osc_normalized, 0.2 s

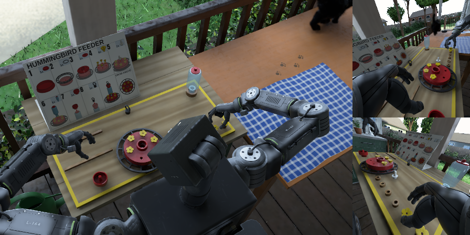R 402 -397 64, -21 41 -89, 89 46 0, 35, tips 12 15 105, 20 63 105, 5 63 105, -8 34 55, -18 33 50. L 470 126 173, -32 -38 -87, -77 64 0, 50, tips 13 -8 104, 20 -71 105, 5 -70 105, -8 -34 55, -18 -33 50. Base. Camera -196 277 1281, 47 -36 -81, -51 -85 8

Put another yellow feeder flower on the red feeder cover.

[0.000, 0.000, 0.000, 0.000, 0.000, 0.000, 0.13, 0.000, 0.000, 0.000, 0.000, 0.000, 0.000, 0.000, 0.000, 0.000, 0.000, 0.000, 0.000, 0.000, 0.000, 0.000, 0.000, 0.000, 0.000, 0.000, 0.000, 0.000, -0.24, 0.000, 0.000, 0.000, 0.000, 0.000, 0.000, 0.000, 0.000, 0.000, 0.000, 0.000, 0.000, 0.000, 0.000, 0.000, 0.000, 0.000, 0.000]
